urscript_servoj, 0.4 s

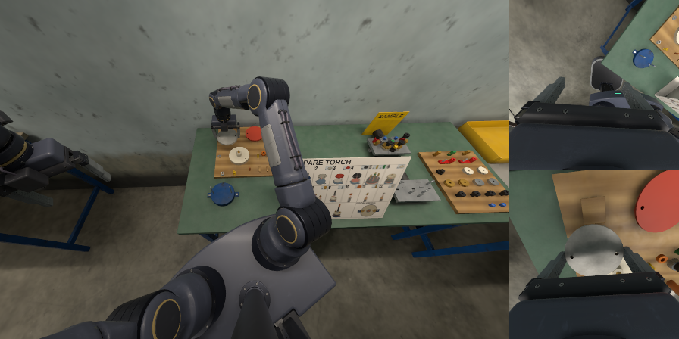R joints 3 59 0 61 -24 60 38, 622 -233 97, 1 0 -100, -49 -87 0, 107. L joints -14 4 1 92 -19 89 16, 384 226 409, 0 0 -100, 0 -100 0, 110. Torso joints 587. Base. Head -32 59. Camera 31 -36 765, 44 -27 -86, -52 -85 0
servoj([0.0544, 1.0319, 0.0073, 1.0730, -0.4140, 1.0475, 0.6712]) # right
rq_move(6) # right
servoj([-0.2421, 0.0654, 0.0186, 1.6097, -0.3386, 1.5613, 0.2802]) # left
rq_move(0) # left
set_torso([0.587])
set_base([0.000, 0.000, 0.0000])
set_head([-0.5515, 1.0285])

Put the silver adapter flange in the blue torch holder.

servoj([-0.1010, 0.8128, -0.0338, 1.5541, -0.4349, 0.8502, 0.8908]) # right
rq_move(28) # right
servoj([-0.2419, 0.0662, 0.0183, 1.6094, -0.3389, 1.5601, 0.2800]) # left
set_base([0.000, 0.000, 0.0003])
set_head([-0.5505, 1.0276])
